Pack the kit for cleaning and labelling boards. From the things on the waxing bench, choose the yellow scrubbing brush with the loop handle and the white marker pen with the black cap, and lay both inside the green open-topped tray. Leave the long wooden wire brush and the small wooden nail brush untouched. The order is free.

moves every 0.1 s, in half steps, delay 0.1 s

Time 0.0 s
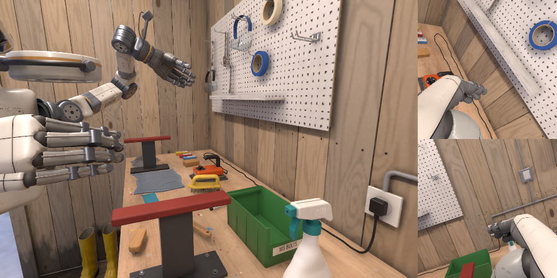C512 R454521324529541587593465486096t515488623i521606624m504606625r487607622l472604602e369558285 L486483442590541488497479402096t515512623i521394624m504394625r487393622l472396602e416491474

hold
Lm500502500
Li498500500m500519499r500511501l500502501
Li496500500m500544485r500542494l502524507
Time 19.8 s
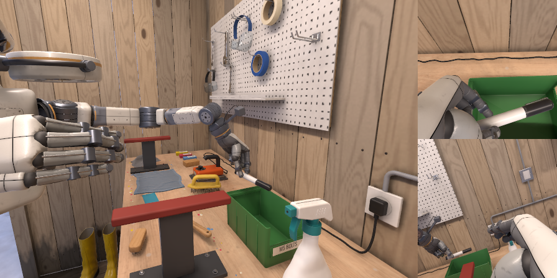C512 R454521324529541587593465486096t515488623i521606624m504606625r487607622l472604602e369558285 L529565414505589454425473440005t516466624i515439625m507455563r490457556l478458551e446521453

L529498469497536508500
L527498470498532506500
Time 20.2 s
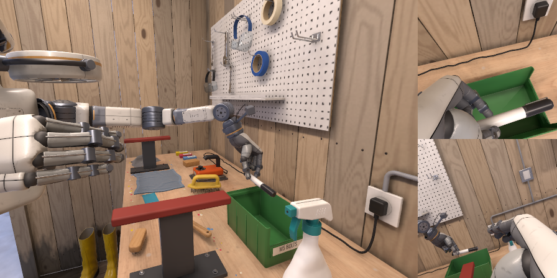C512 R454521324529541587593465486096t515488623i521606624m504606625r487607622l472604602e369558285 L534564407489587453415467460005t516466624i515439625m507455563r490457556l478458551e453520441

L514502483500514503500
hold
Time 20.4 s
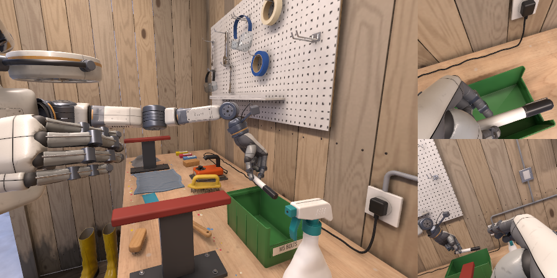C512 R454521324529541587593465486096t515488623i521606624m504606625r487607622l472604602e369558285 L536565405485587453413466465005t516466624i515439625m507455563r490457556l478458551e455520435

L501500498
hold
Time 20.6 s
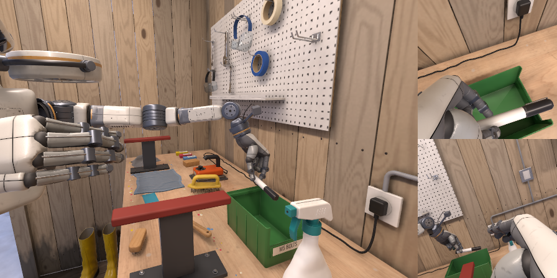C512 R454521324529541587593465486096t515488623i521606624m504606625r487607622l472604602e369558285 L536564405484587454413466465005t516466624i515439625m507455563r490457556l478458551e455519434

hold
hold
R500508500e500508500 L500508500e500504500
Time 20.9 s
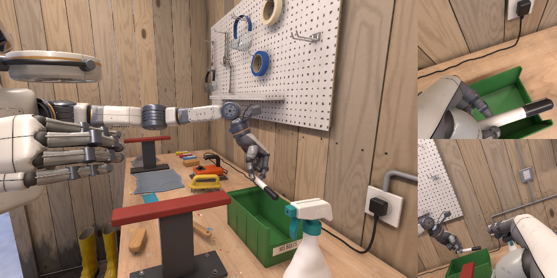C512 R454521324529541587593465486096t515488623i521606624m504606625r487607622l472604602e369558285 L536565405485587454413466465005t516466624i515439625m507455563r490457556l478458551e455519435

R500520500e500520500 L500520500e500516500
R500532500e500532500 L502530501e500532500
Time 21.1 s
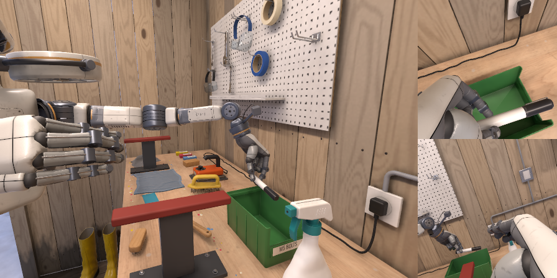C512 R454523324529541587593465486096t515488623i521606624m504606625r487607622l472604602e369560285 L536566405485587454413466465005t516466624i515439625m507455563r490457556l478458551e455521435

R500542500e499540502 L500542500e500542500
R500552500e495546504 L500554500e500546500
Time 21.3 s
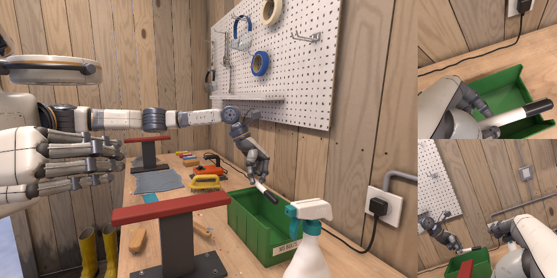C512 R454527324529541587593465486096t515488623i521606624m504606625r487607622l472604602e369565285 L536570405485587454413466465005t516466624i515439625m507455563r490457556l478458551e455526435

R500548500e496544502 L500548500e500544500
R500540500e500540500 L500540500e500540500
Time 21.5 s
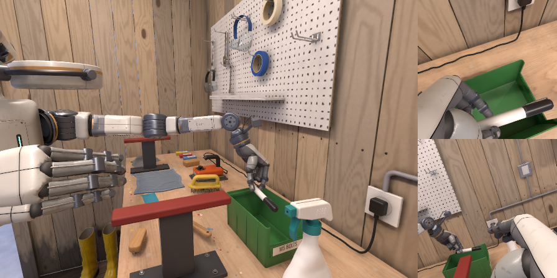C512 R454533324529541587593466486096t515488623i521606624m504606625r487607622l472604602e368570286 L536576405485587454413466465005t516466624i515439625m507455563r490457556l478458551e455531435

R500538500e501538498 L500538500e500538500
R500540500e500540500 L500540500e500540500
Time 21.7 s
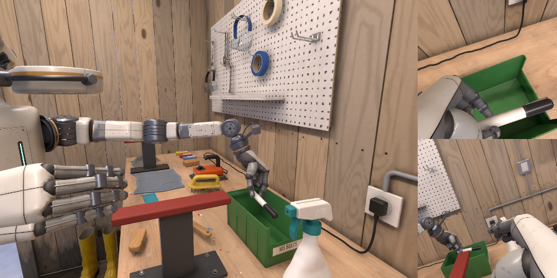C512 R454537324529541587593465486096t515488623i521606624m504606625r487607622l472604602e368574286 L536580405485587454413466465005t516466624i515439625m507455563r490457556l478458551e455535435

R500538500e501538498 L500536500e500538500
R500540500e500540500 L500538500e500540500
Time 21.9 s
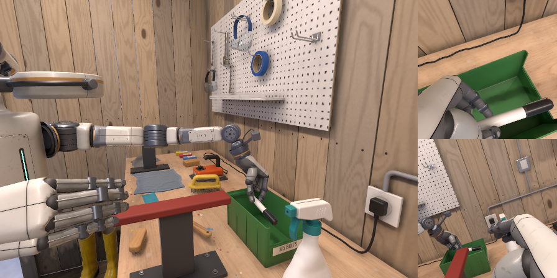C512 R454541324529541587593465486096t515488623i521606624m504606625r487607622l472604602e368578286 L536585405485587454413466465005t516466624i515439625m507455563r490457556l478458551e455539435

R500538500e500540500 L500538500e500540500
R500538500e500540500 L500540500e500540500
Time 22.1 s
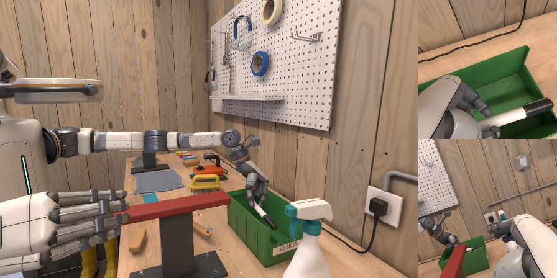C512 R454546324529541587593465486096t515488623i521606624m504606625r487607622l472604602e368583286 L536589405485587454413466465005t516466624i515439625m507455563r490457556l478458551e455544435

R500538500e501538498 L500538500e500538500
R500540500e500540500 L500540500e500540500
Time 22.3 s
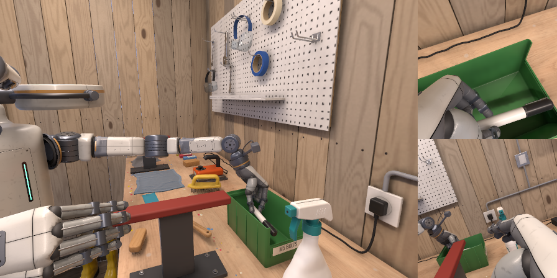C512 R454550324529541587593465486096t515488623i521606624m504606625r487607622l472604602e368587286 L536593405485587454413466465005t516466624i515439625m507455563r490457556l478458551e455548435

R500534500e503538500 L500534500e500538500
R500524500e507530497 L500524500e501530498
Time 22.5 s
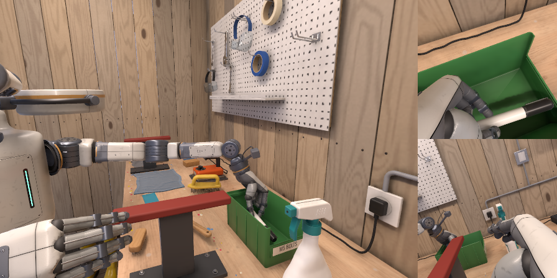C512 R454554324529541587593465486096t515488623i521606624m504606625r487607622l472604602e369591286 L536598405485587454413466465005t516466624i515439625m507455563r490457556l478458551e455552435

hold
hold
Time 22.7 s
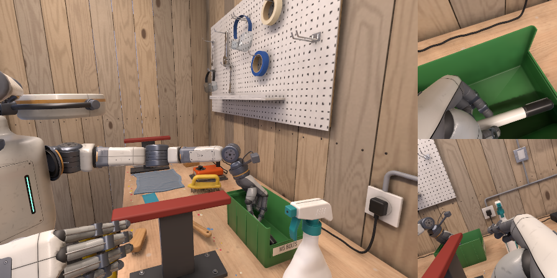C512 R454556324529541587593465486096t515488623i521606624m504606625r487607622l472604602e369593285 L536600405485587454413466465005t516466624i515439625m507455563r490457556l478458551e455554435

hold
hold
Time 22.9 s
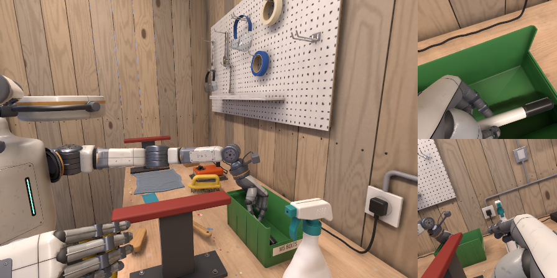C512 R454556324529541587593465486096t515488623i521606624m504606625r487607622l472604602e369593285 L536599405485587454413466465005t516466624i515439625m507455563r490457556l478458551e455554434

hold
L499510502500502500500
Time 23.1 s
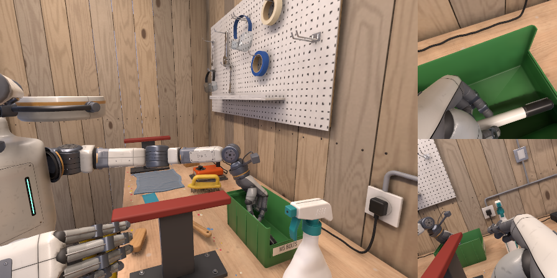C512 R454556324529541587593465486096t515488623i521606624m504606625r487607622l472604602e369593285 L536599405485587454413466465005t516466624i515439625m507455563r490457556l478458551e455554434

L499522502
L500534503
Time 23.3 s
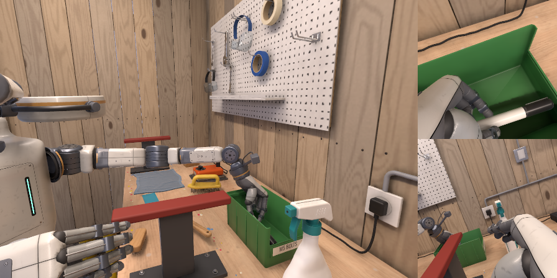C512 R454556324529541587593465486096t515488623i521606624m504606625r487607622l472604602e369593285 L536601405484587454412466466005t516466624i515439625m507455563r490457556l478458551e455555435

L500540503500502500500
L499536502
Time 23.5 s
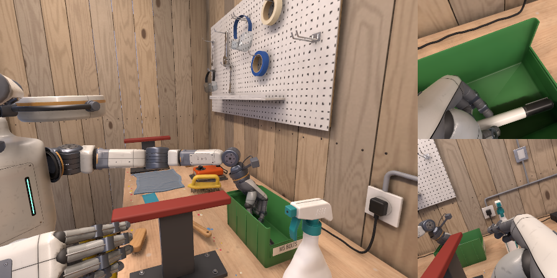C512 R454556324529541587593465486096t515488623i521606624m504606625r487607622l472604602e369593285 L536605406484587454412466466005t516466624i515439625m507455563r490457556l478458551e455557434

L500528500
L500522500
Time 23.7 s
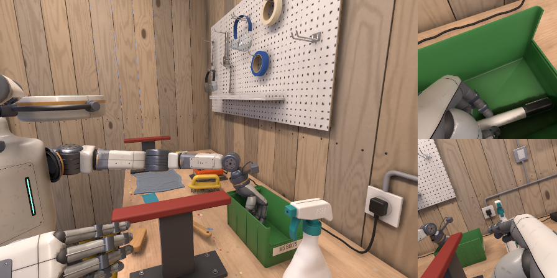C512 R454556324529541587593465486096t515488623i521606624m504606625r487607622l472604602e369593285 L536609406483587454412466467005t516466624i515439625m507455563r490457556l478458551e455558434

L500518500i501508497
L499512502
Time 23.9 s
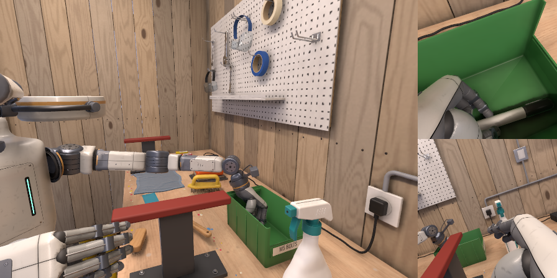C512 R454556324529541587593465486096t515488623i521606624m504606625r487607622l472604602e369593285 L536611406484587454412466467005t516466624i515439625m507455563r490457556l478458551e455559434

L500508500
hold
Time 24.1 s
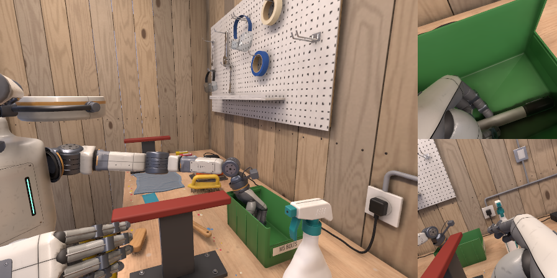C512 R454556324529541587593465486096t515488623i521606624m504606625r487607622l472604602e369593285 L536612406484587454412466467005t516467624i516439625m507455563r490457556l478458551e455559434

hold
hold
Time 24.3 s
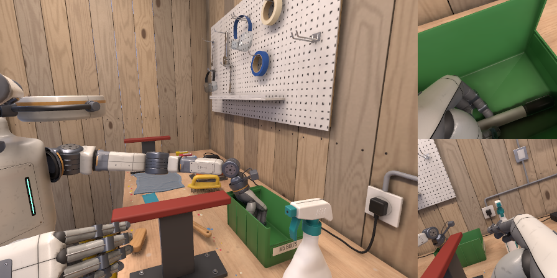C512 R454556324529541587593465486096t515488623i521606624m504606625r487607622l472604602e369593285 L536612406484587454412466467005t516467624i516439625m507455563r490457556l478458551e455559434

Lt501497499i501504499
L500498500t500499500i500501500
L500496500t500502500i500498500
L500496503t500503500i500496500
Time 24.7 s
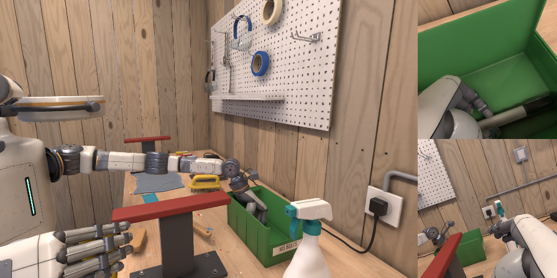C512 R454556324529541587593465486096t515488623i521606624m504606625r487607622l472604602e369593285 L536612406484587454412466467006t516468624i516439625m507455563r490457556l478458551e455559434

L500496503
L500494500t500503500i500498500m500500501
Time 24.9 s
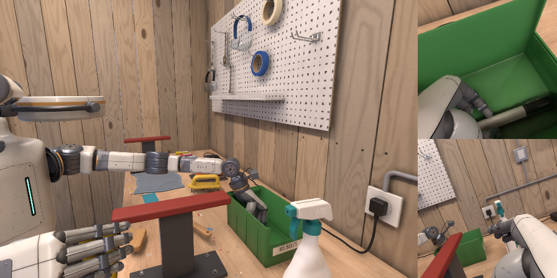C512 R454556324529541587593465486096t515488623i521606624m504606625r487607622l472604602e369593285 L536612406484587454412466467009t516469624i516437625m507455563r490457556l478458551e455559434

L498486499t500503500m500501505r500500503l500500503
L500476500i499499500m500502507r500501504l501502505
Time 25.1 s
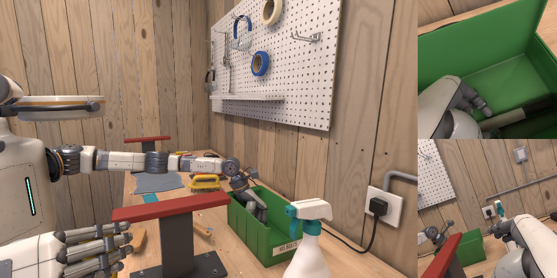C512 R454556324529541587593465486096t515488623i521606624m504606625r487607622l472604602e369593285 L536611406484587454412466467011t516471624i516435625m507455563r490457556l478458551e455559434

L500462500t499502500m500502508r500504505l501503505
L500448497i499498500m499500504r500502506l501502504
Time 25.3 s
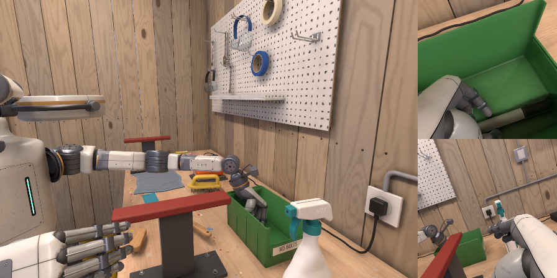C512 R454556324529541587593465486096t515488623i521606624m504606625r487607622l472604602e369593285 L536608406484587454412466467012t516472624i515435625m507457568r490458559l478459555e455557435

L498430499m499499504r500500504l500500503
L500416500m500500502r500499503l500500502
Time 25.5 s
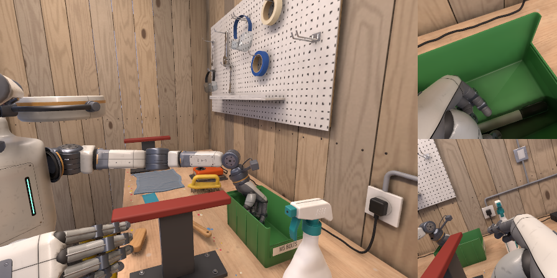C512 R454556324529541587593465486096t515488623i521606624m504606625r487607622l472604602e369593285 L536601406484587454412466467013t515473624i515433625m506457571r490460563l478461557e455554435

L500410500m500500502r500500502l500500502
L498416499m500500502
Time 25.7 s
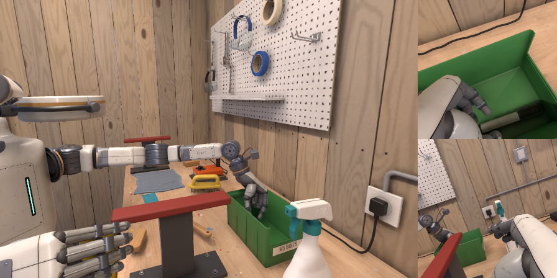C512 R454556324529541587593465486096t515488623i521606624m504606625r487607622l472604602e369593285 L536591406484587454412466466013t515473624i515433625m506457572r490459564l478461558e455549434

L498426499l501500501
L500436500r500500501
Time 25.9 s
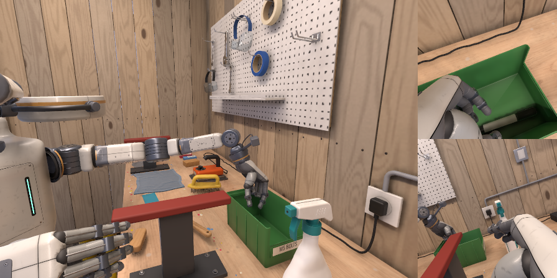C512 R454556324529541587593465486096t515488623i521606624m504606625r487607622l472604602e369593285 L536582406484587454412466466013t515473624i515433625m506457573r490460565l478461559e456544432

L500450500m500499501
L500468500
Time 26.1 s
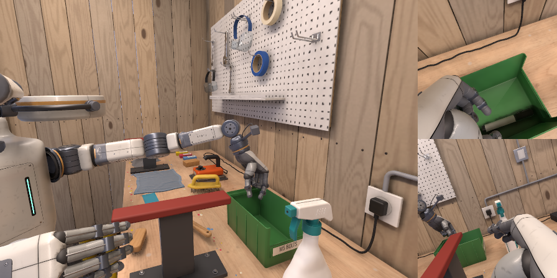C512 R454556324529541587593465486096t515488623i521606624m504606625r487607622l472604602e369593285 L536575406484587454412466466014t515473624i515433625m506457574r490460566l479461559e456540429

L500484500
hold
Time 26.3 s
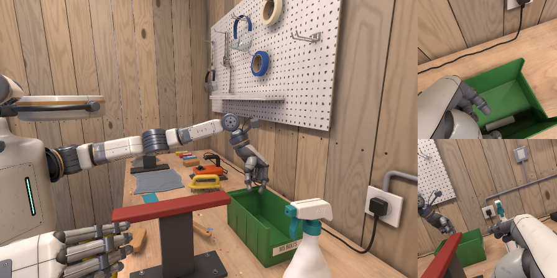C512 R454556324529541587593465486096t515488623i521606624m504606625r487607622l472604602e369593285 L536572406484587454412466466014t515473624i515433625m506457574r490459566l479461560e456539427

hold
hold
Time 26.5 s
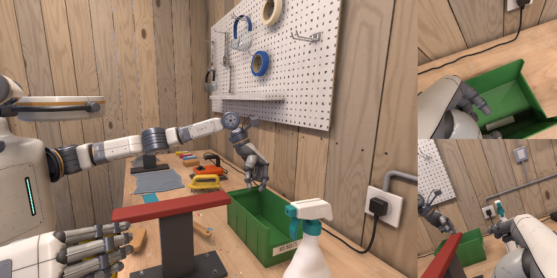C512 R454556324529541587593465486096t515488623i521606624m504606625r487607622l472604602e369593285 L536572406484587454412466466014t515473624i515433625m506457574r490459566l479461560e456539427

L492500519498496499500t500513500i500488500
L484498540500490497500
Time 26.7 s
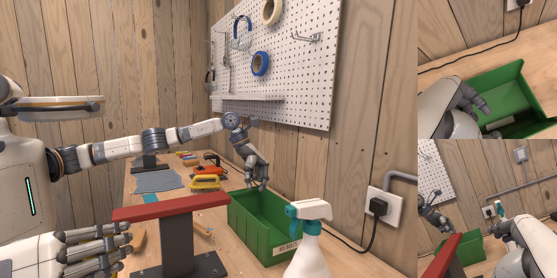C512 R454556324529541587593465486096t515488623i521606624m504606625r487607622l472604602e369593285 L535572407485587454412466465017t515475624i515431625m506456574r490459566l479461560e455540431

L473498562499482494500t500511500
L465498573497476493500
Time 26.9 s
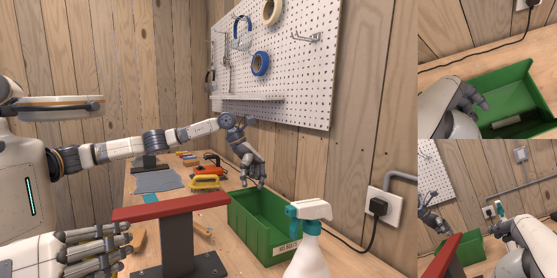C512 R454556324529541587593465486096t515488623i521606624m504606625r487607622l472604602e369593285 L533572413490588453414468460031t515485624i515422625m506456575r490459566l479461560e453543441

L459498581499472492500
L459498581500468490500
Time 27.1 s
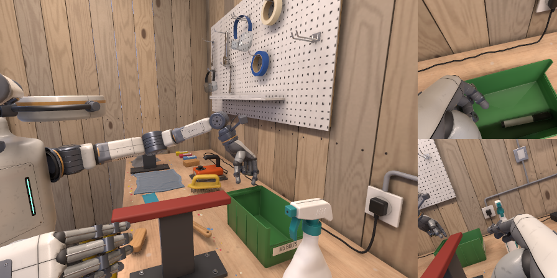C512 R454556324529541587593465486096t515488623i521606624m504606625r487607622l472604602e369593285 L529572422498588452418471451033t515486624i515421625m506456575r490459566l479461560e447546453

L460500580500466490500
L461500578500466490500
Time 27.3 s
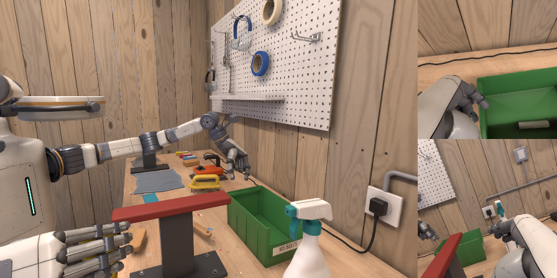C512 R454556324529541587593465486096t515488623i521606624m504606625r487607622l472604602e369593285 L525572431508587452424474440033t515486624i515421625m506456575r490459566l479461560e440547462

L462500574501468488500
L463502572501466488500
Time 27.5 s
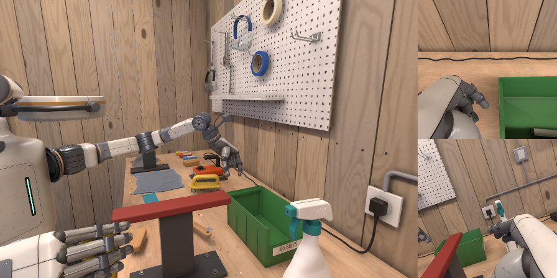C512 R454556324529541587593465486096t515488623i521606624m504606625r487607622l472604602e369593285 L521572440518587454431478431033t515486624i515421625m506456575r490459566l479461560e434548468

L464502570503466490500
L467504570504466491500
